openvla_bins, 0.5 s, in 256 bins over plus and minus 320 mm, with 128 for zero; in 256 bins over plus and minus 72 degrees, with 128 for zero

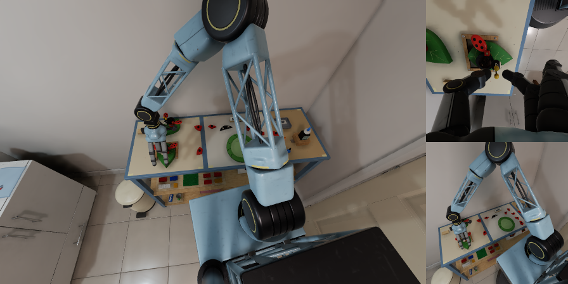R -281 20 888, -5 57 82, 11 82 -56, 23, tips 0 -24 176, 30 106 172, 0 21 178, -30 106 171. Camera 1772, 0 -55 -83

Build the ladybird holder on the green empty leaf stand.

122 122 102 130 131 126 84 128 124 128 128 130 126 128 132 128 128 132 125
